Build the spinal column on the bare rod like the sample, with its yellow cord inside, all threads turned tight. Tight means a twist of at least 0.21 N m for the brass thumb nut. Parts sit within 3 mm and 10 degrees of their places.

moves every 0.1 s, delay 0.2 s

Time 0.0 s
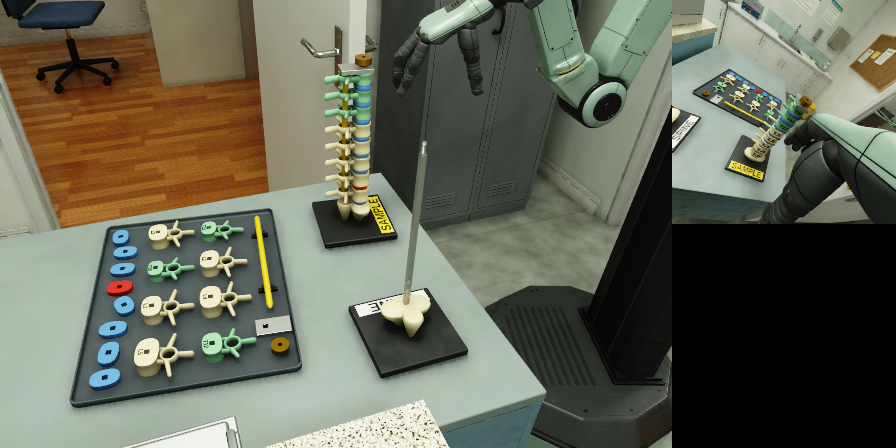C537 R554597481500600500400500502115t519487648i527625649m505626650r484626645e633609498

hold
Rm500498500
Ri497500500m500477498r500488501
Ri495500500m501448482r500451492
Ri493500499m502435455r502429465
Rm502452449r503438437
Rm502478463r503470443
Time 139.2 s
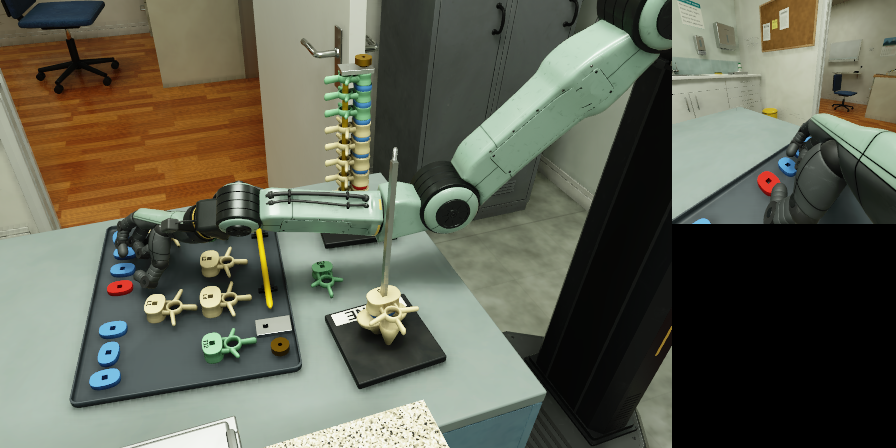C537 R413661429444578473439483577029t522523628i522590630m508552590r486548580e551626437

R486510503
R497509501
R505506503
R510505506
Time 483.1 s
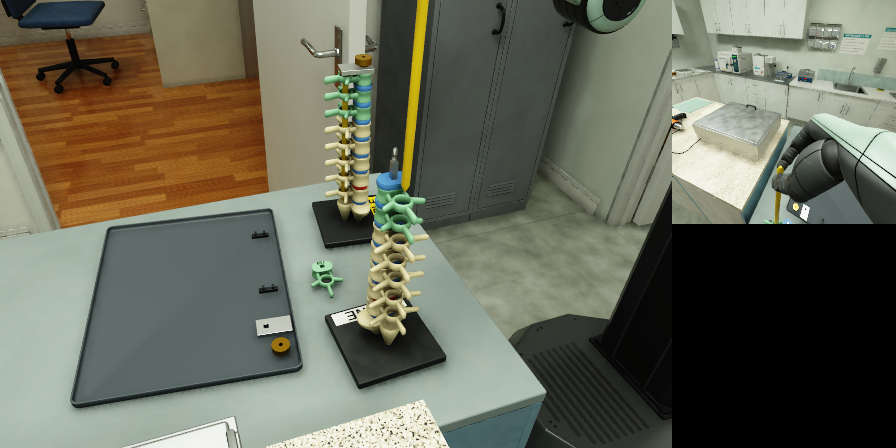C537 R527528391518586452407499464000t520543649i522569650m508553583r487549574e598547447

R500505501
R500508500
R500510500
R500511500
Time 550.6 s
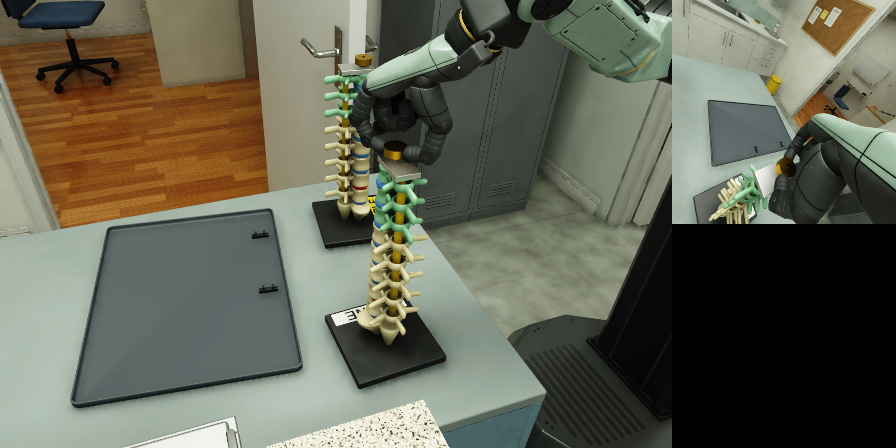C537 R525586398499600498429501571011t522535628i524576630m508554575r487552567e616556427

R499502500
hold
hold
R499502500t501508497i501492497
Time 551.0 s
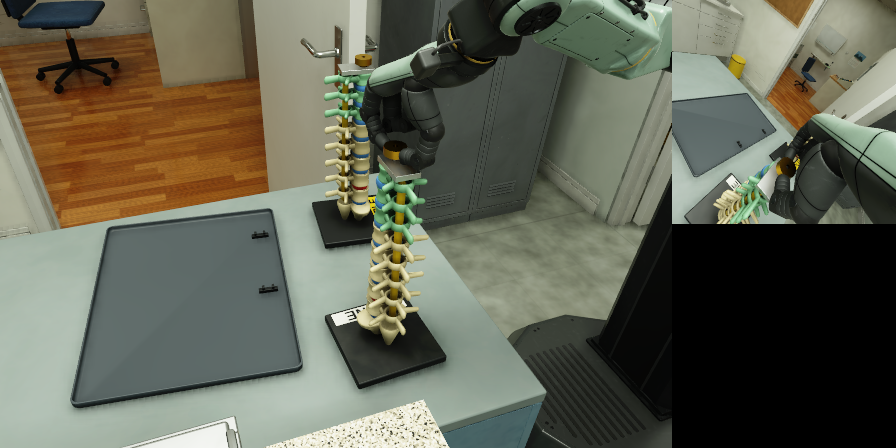C537 R525586398499600499445500583011t522535628i524576630m508554575r487552567e613552424

R499501500500499498500t500502499i500497499
R499500500t500499500i500501500
R499499501500495499500
R498499501500481499500t500499500
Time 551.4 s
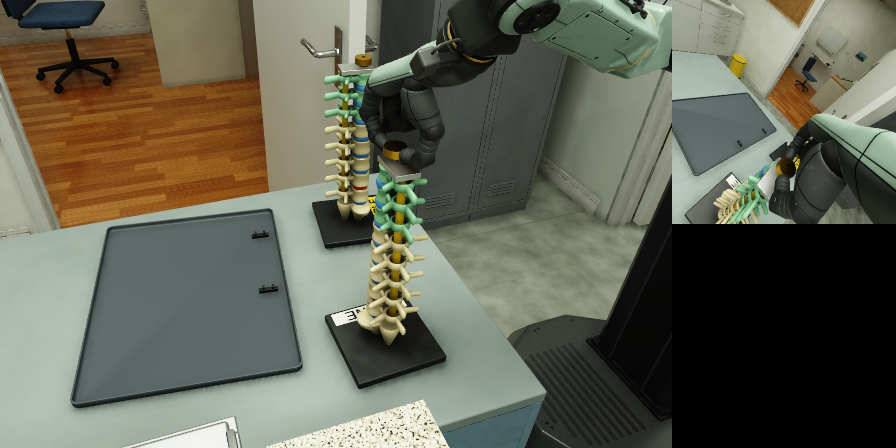C537 R525586397499600499444501583012t522535628i523577630m508554575r487552567e613552424

R499500501500466500500t500499499i500500499
R500500502500460500500t500497500i500503500
R500500502501459500500t500496500
R499500501500459500500t500497500
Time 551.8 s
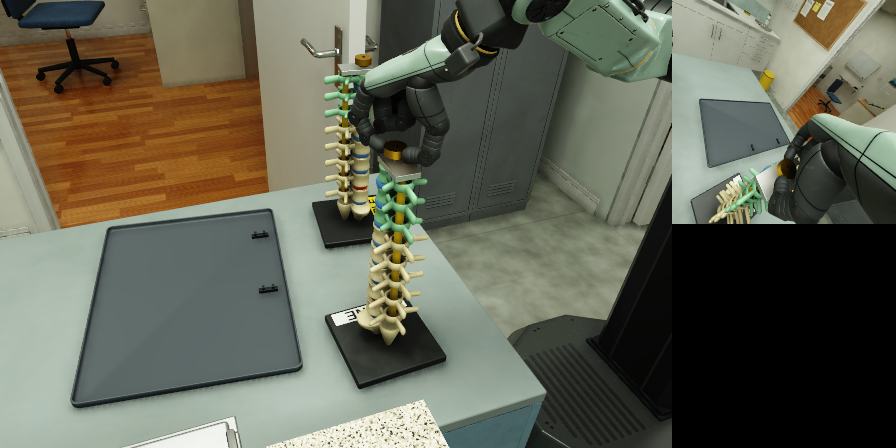C537 R525585398500600499414501552015t522532628i523579630m508554575r487552567e619560431

R498501500500461500500
R498501500500462500500t500501500m500499506r500498505
R499501500500462500500i499501500m500497509r500498506
R500501500499463500500m500498509r500499506
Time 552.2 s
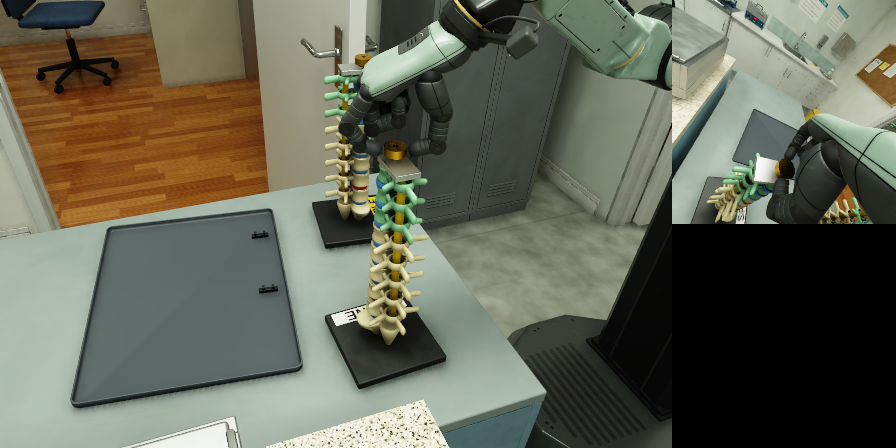C537 R524585398500600500400500494019t522529628i523581630m508554576r487551568e623565440

R499500500499463500500m500500507r500499507
R499500500499462500500m500501506r500499506
R499500499499462500500r500499505
R499501499500463500500
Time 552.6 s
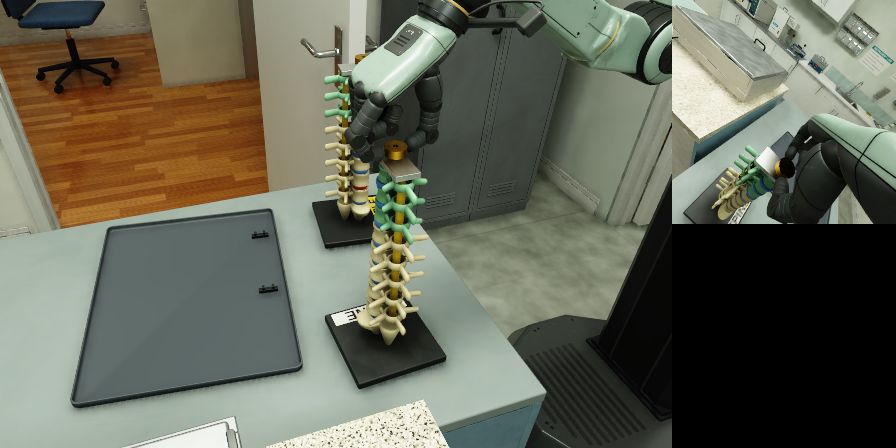C537 R524585398500600500419500441017t522530629i523582630m508552587r487549577e619564446

R499500499500462500500
R499500499500460499500
R499500499500459499500
R500500499499459499500
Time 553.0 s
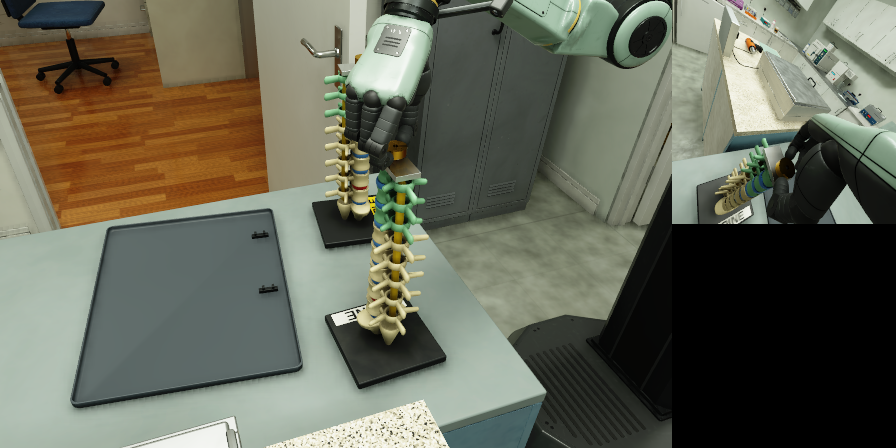C537 R524585397500600500466500406017t522531629i523582630m508552589r487549579e608557448

R500500499499461499500
R500499499500464500500
R501499499500467500500
R501499499500470500500
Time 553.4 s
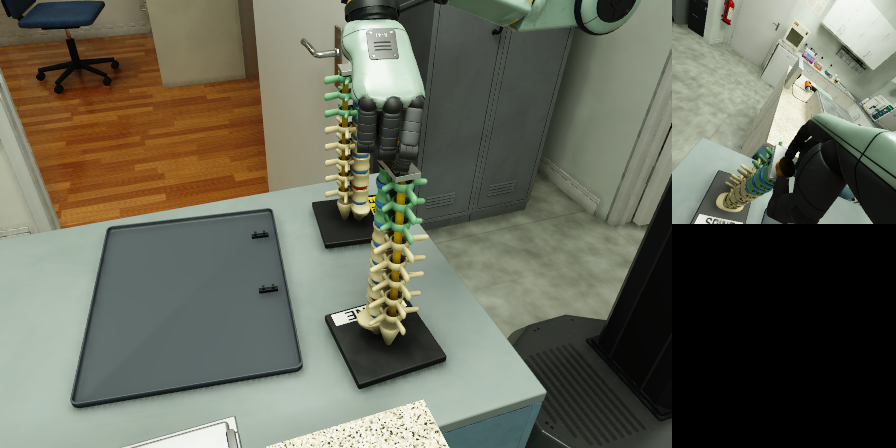C537 R523586397500600500518500402017t522531629i523582630m508552589r487549579e597547447

R501499500500480500500
hold
hold
hold
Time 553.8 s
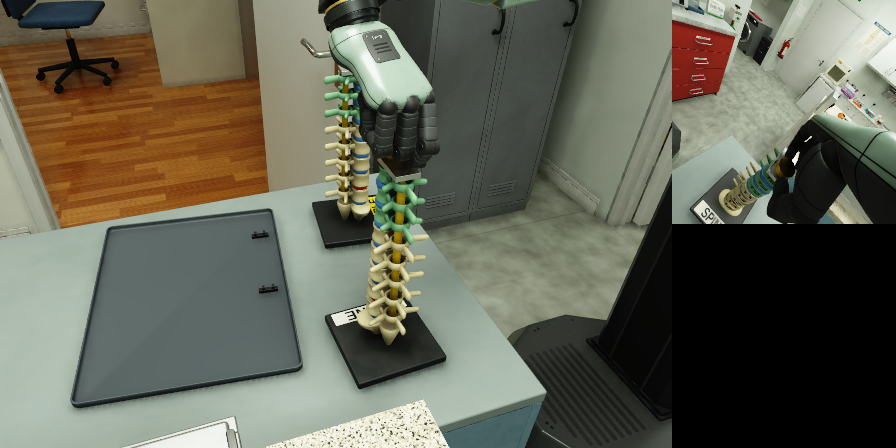C537 R524585397500600499553500415017t522531629i523582630m508552589r487549579e586534442

Rt500503500i500498500
Rt500505500i500495500
R499501499
Ri500495500
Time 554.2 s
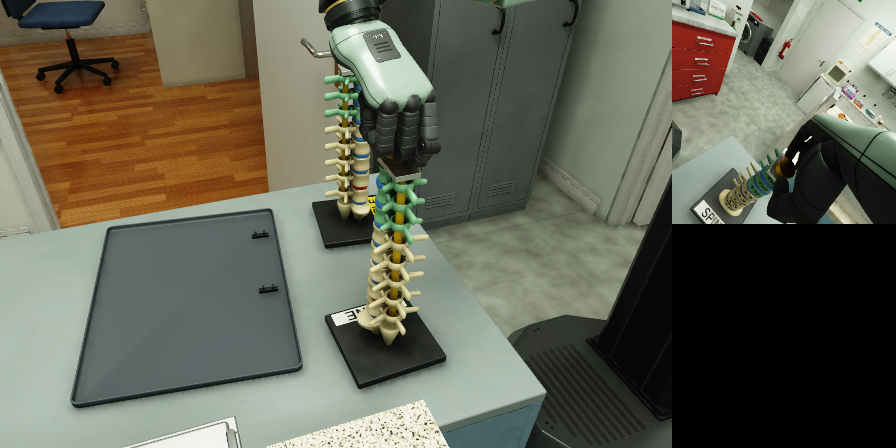C537 R524585397500600499552500415016t522532629i523581630m508552589r487549579e586534442

R500500500500501500500t500500499i500498499
R500500500500503500500t501505497i501494497m500500497r500500497
R500501501500511500500t501511495i502489494m500500496
R499501501500519500500t502512496r500500496
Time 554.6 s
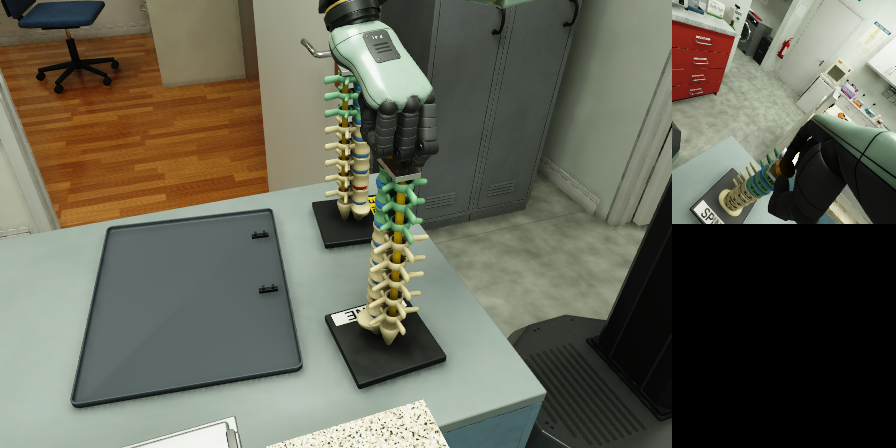C537 R524585396500600499551500414013t522533629i523578630m508552589r487549579e586534442

R500500501500527500500t501512496i502488496m500500496r500500497
R500500501500532500500m500500496r500500497
R500501501500534500500t501512496m500500496r500500497
R500502501500537500500m500500496r500500497
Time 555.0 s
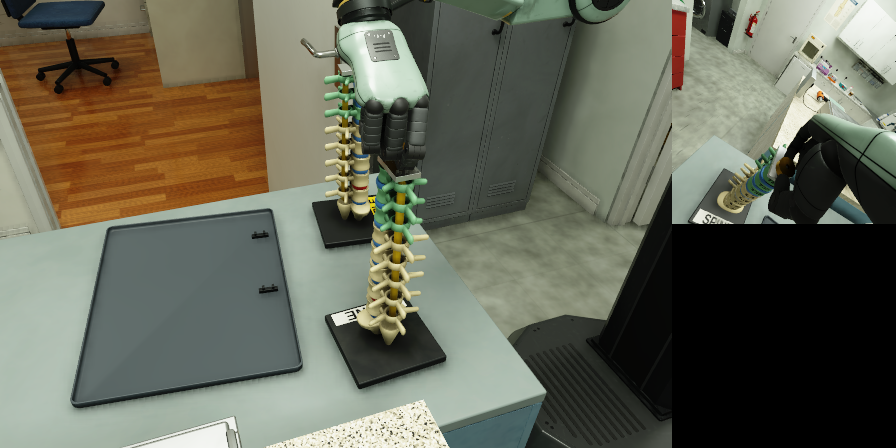C537 R524586397500600500520500402010t522535628i524577630m508553584r487549575e593543445

R500502501500539500500i502488495m500500496r500501497
R500503501500539500500
R500503501500538500500m500500497r500501497
R501503501500537500500
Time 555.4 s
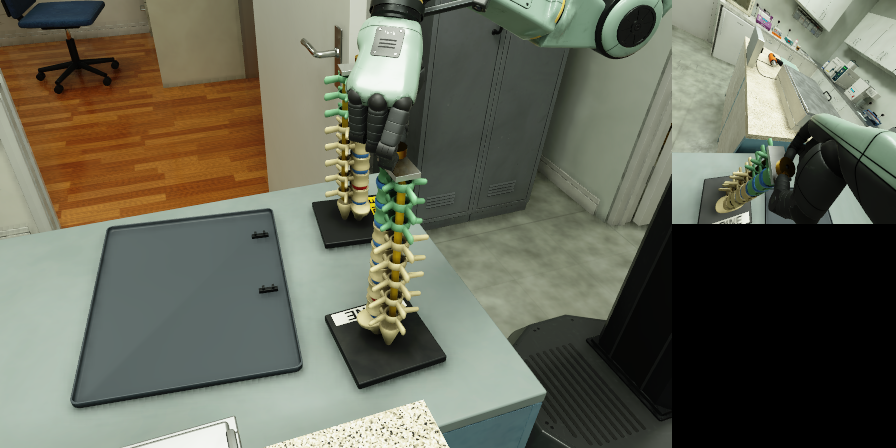C537 R524586397500600500463500407010t522535628i523577630m508553579r487549571e606556448

R500503501500537500500m500501498r500501498
R500503500501537500500
R501503500501537500500m500501499r499502499
R501503500501537499500
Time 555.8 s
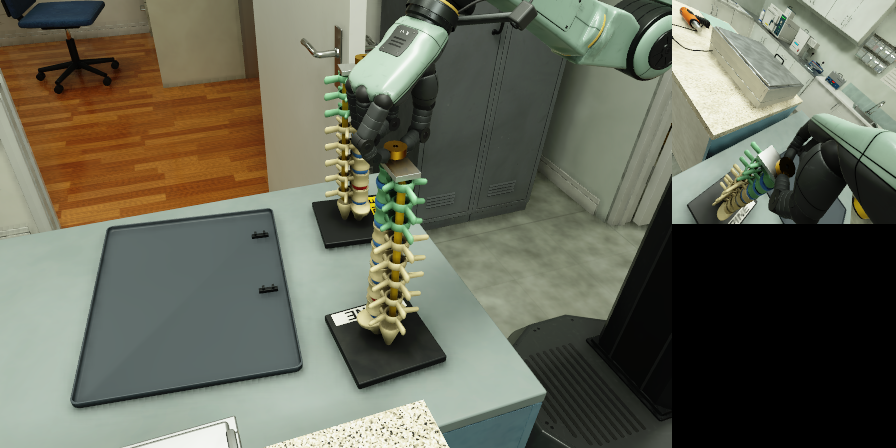C537 R524586398500600499414499449011t522535628i524577630m508553576r487551568e620565446

R500503500501537499500
R500503500501537500500
R501503500502537500500
R500503499502538499500
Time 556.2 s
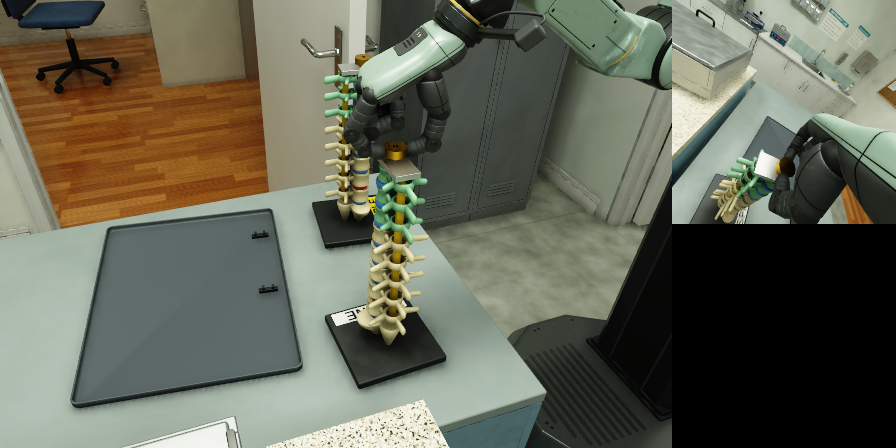C537 R525586398500600498400500503011t522535628i524577630m508554576r486552567e624565440

R500503499501538499500
R500503499501539499500
R500503499501541498500
R500503499501537498500
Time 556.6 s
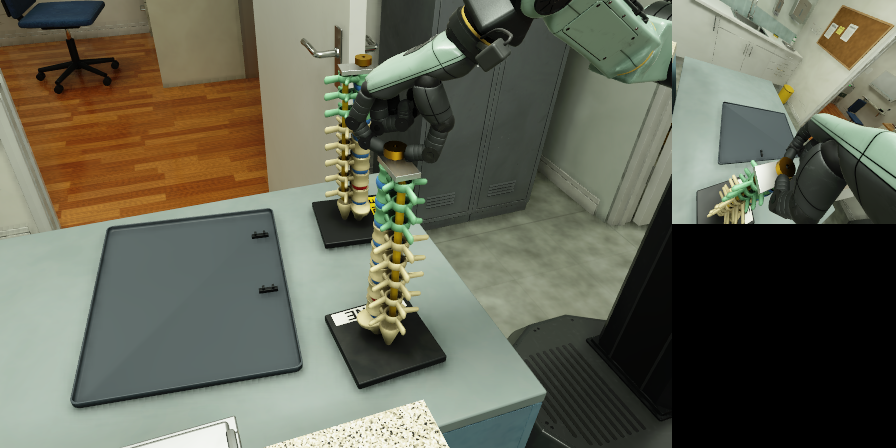C537 R525586398499600498415500552011t522535628i524577630m508554576r486552567e621561433

R499502500502521499500
R499502500501507499500
hold
hold
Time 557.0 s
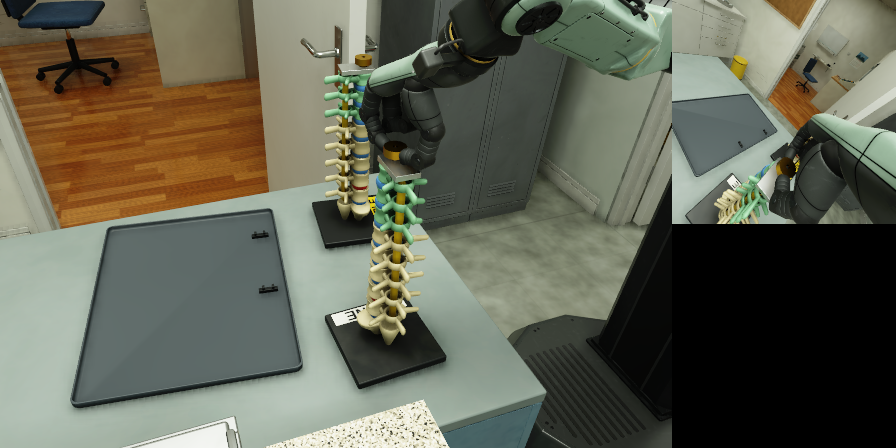C537 R525586398498600499444500583011t522535628i524577630m508554576r486552567e614553424

R499502500501499498500t501509497i501492497
R499501500t500503499i500497499
R499499500t500499500i500501500
R499499500500495499500
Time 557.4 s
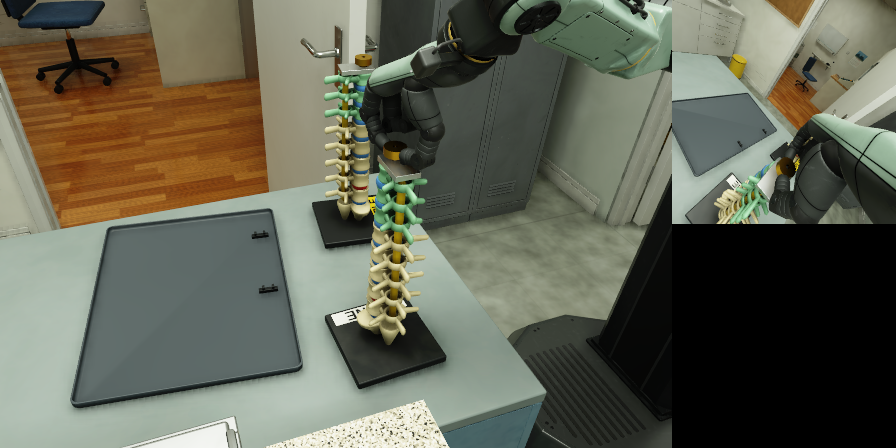C537 R525586398499600499444500583011t522535628i523577630m508554576r486552567e613553424

R499499501500480499500t500499499
R499500501500466500500t500499499i500500499
R499500502500460500500t500497500i500503500
R500499502500459500500t500497500
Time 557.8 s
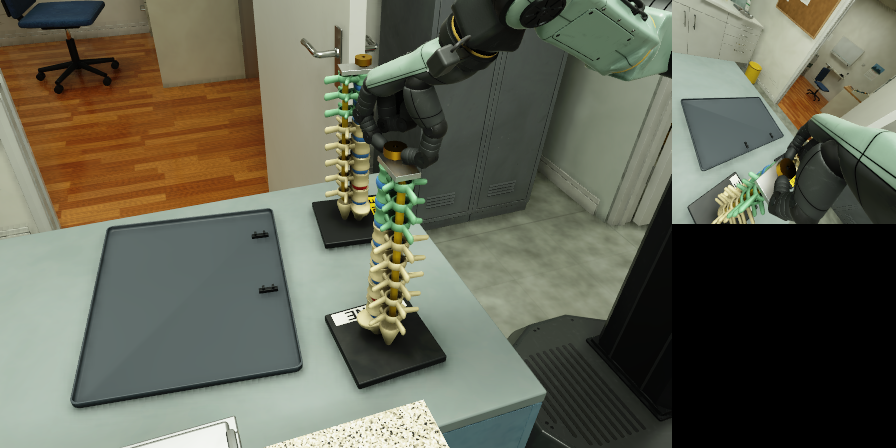C537 R525585397500600499423501564014t522533628i523578630m508554576r486552567e617558428

R499500501500460500500t500497500
R498501500500461500500
R499501500500462501500t500501500m500499506r500498505
R499500500500463501500t500501500m500499507r501497508
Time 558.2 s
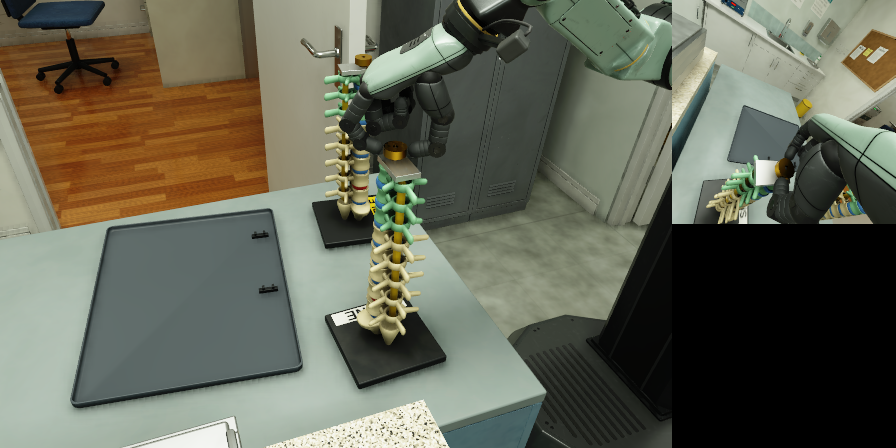C537 R524585398501600500400501508019t522530628i523581630m508554576r486552567e623564438

R499500500500463500500i499501500m500501508r501497508
R499500500499463500500m500500507r500499506
R499501499499463499500m500500506r500499505
R499501499500462499500m500499505
